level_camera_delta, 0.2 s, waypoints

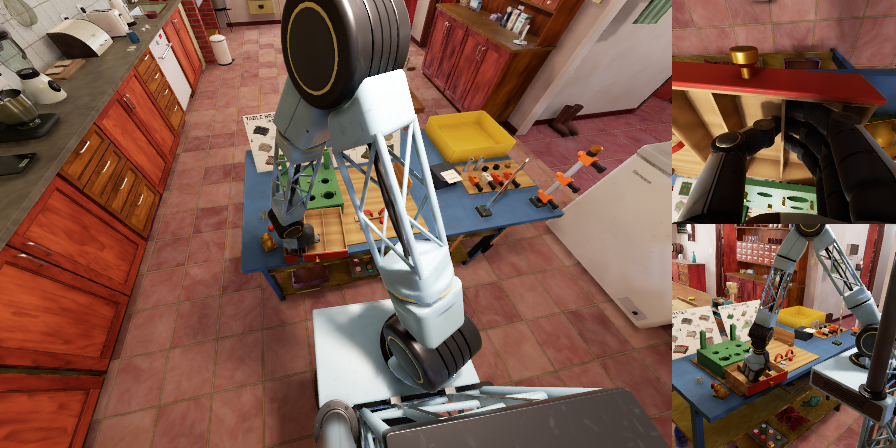R -122 799 465, 8 95 29, -99 11 -9, 0, tips 0 -12 176, 30 10 178, 0 10 178, -30 10 177. Base. Camera 861, 0 82 57, 100 0 0

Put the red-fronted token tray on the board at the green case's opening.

R504499510501496501500t500521489i500490496m500489496r500490496 B500500500
